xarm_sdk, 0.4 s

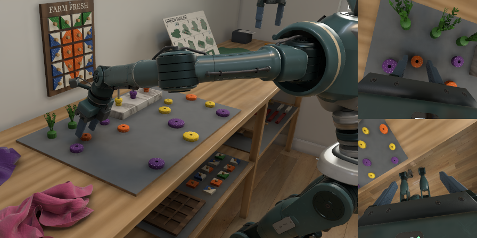R 395 -130 1143, 0 0 -100, 0 -100 0, 110. L 539 542 843, 40 14 -91, 32 -95 0, 48. Base. Camera -383 1031 1366, 66 -63 -42, -67 -74 6
right.set_servo_cartesian([395.4, -130.3, 1143.0, -179.9, 0.0, 0.0])
right.set_gripper_position(850)
left.set_servo_cartesian([539.5, 542.3, 843.0, -179.9, -24.9, 18.8])
left.set_gripper_position(373)
base.move(0.0, 0.0, 0.0)

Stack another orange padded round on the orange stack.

right.set_servo_cartesian([395.6, -130.2, 1143.0, -179.9, 0.0, 0.0])
left.set_servo_cartesian([539.2, 541.8, 826.0, -179.8, -24.9, 18.8])
base.move(-0.1, -0.1, 0.0)
